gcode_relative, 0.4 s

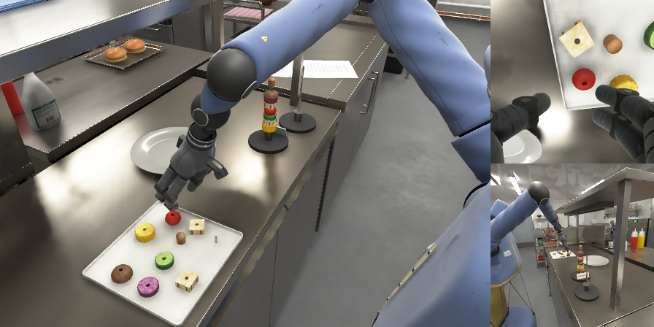R 654 190 964, 33 13 -93, -18 98 7, 51, tips 0 -37 176, 15 36 178, -15 36 178. Base. Camera 55 542 1552, 59 -55 -59, -68 -74 1

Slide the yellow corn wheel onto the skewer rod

G91 G1 X4.4 Y84.5 Z-8.2 A0.9 B0.2 C0.6 S50.7
